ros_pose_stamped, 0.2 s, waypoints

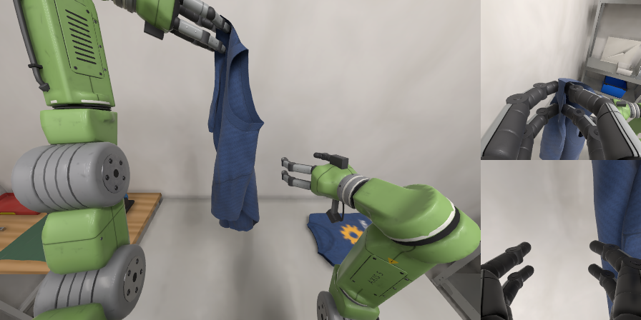R 500 -164 561, 93 25 -27, -26 96 0, 79, tips 19 -48 147, 18 47 147, -18 48 147, -18 -48 146. L 559 42 840, 40 -84 -37, -90 -43 0, 0, tips 19 6 148, 18 -9 148, -18 -8 148, -18 8 148. Base. Head 0 32. Camera 124 0 812, 85 0 -53, 0 -100 0
right_pose: {position: {x: 0.5001, y: -0.1641, z: 0.5607}, orientation: {x: -0.106, y: 0.791, z: 0.080, w: 0.597}}
right_gripper: {position: 0.0785}
right_thumb: {thumb_x: 0.0188, thumb_y: -0.0475, thumb_z: 0.1466}
right_index: {index_x: 0.0184, index_y: 0.0470, index_z: 0.1470}
right_middle: {middle_x: -0.0184, middle_y: 0.0476, middle_z: 0.1465}
right_ring: {ring_x: -0.0184, ring_y: -0.0480, ring_z: 0.1463}
left_pose: {position: {x: 0.5593, y: 0.0421, z: 0.8395}, orientation: {x: 0.701, y: -0.443, z: 0.473, w: 0.298}}
left_gripper: {position: 0.0000}
left_thumb: {thumb_x: 0.0186, thumb_y: 0.0064, thumb_z: 0.1481}
left_index: {index_x: 0.0184, index_y: -0.0088, index_z: 0.1480}
left_middle: {middle_x: -0.0184, middle_y: -0.0080, middle_z: 0.1483}
left_ring: {ring_x: -0.0184, ring_y: 0.0076, ring_z: 0.1480}
base: {forward: 0.0000, left: 0.0000, turn_left: 0.000}
head: {pan: 0.000, tilt: 0.558}

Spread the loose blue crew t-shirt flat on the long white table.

right_gripper: {position: 0.0789}
right_thumb: {thumb_x: 0.0188, thumb_y: -0.0478, thumb_z: 0.1469}
right_index: {index_x: 0.0184, index_y: 0.0473, index_z: 0.1470}
right_middle: {middle_x: -0.0184, middle_y: 0.0481, middle_z: 0.1464}
right_ring: {ring_x: -0.0184, ring_y: -0.0482, ring_z: 0.1462}
left_pose: {position: {x: 0.5591, y: 0.0426, z: 0.8399}, orientation: {x: 0.700, y: -0.443, z: 0.473, w: 0.299}}
left_thumb: {thumb_x: 0.0184, thumb_y: -0.0292, thumb_z: 0.1232}
left_index: {index_x: 0.0184, index_y: 0.0386, index_z: 0.1113}
left_middle: {middle_x: -0.0184, middle_y: 0.0388, middle_z: 0.1108}
left_ring: {ring_x: -0.0184, ring_y: -0.0390, ring_z: 0.1106}
base: {forward: -0.0002, left: -0.0001, turn_left: 0.000}
